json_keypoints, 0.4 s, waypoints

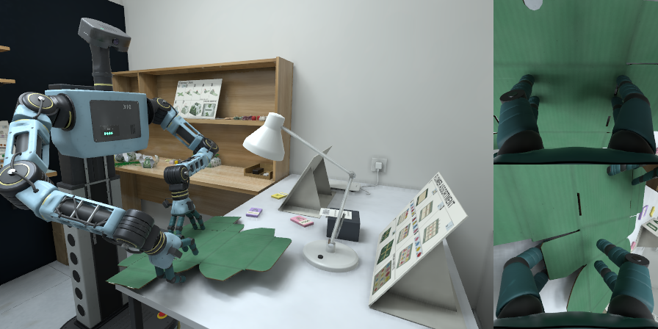R 534 -137 786, -1 67 -74, -1 74 67, 59, tips 19 -38 131, 19 37 131, -19 37 131, -19 -38 131. L 387 45 759, 18 0 -98, -1 100 0, 112, tips 19 66 131, 19 -67 131, -19 -67 131, -19 66 131. Base. Camera 1018 -640 1212, -48 85 -21, 87 49 1
{"right": {"points": [535.5, -216.8, 875.0, 534.5, -166.1, 759.2, 533.7, -107.2, 812.1], "thumb": [18.6, -37.9, 131.1], "index": [18.6, 37.4, 131.3], "middle": [-18.6, 37.5, 131.3], "ring": [-18.6, -37.7, 131.2]}, "left": {"points": [365.1, 44.8, 876.7, 386.0, 111.0, 758.7, 387.7, -20.7, 758.7], "thumb": [18.6, 66.0, 131.1], "index": [18.6, -66.9, 130.9], "middle": [-18.6, -66.8, 130.9], "ring": [-18.6, 66.2, 130.9]}, "base": [0.0, 0.0, 0.000]}

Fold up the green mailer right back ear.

{"right": {"points": [536.7, -203.1, 892.8, 535.8, -159.6, 774.2, 534.9, -97.6, 823.3], "thumb": [18.6, -37.6, 131.2], "index": [18.6, 38.4, 131.1], "middle": [-18.6, 37.7, 131.2]}, "left": {"points": [390.0, 45.8, 870.4, 389.2, 106.3, 750.2, 391.1, -15.5, 750.6], "thumb": [18.7, 62.5, 132.4], "index": [18.6, -61.8, 132.9], "middle": [-18.6, -62.6, 132.2], "ring": [-18.6, 60.6, 132.9]}, "base": [0.3, 0.1, 0.000]}
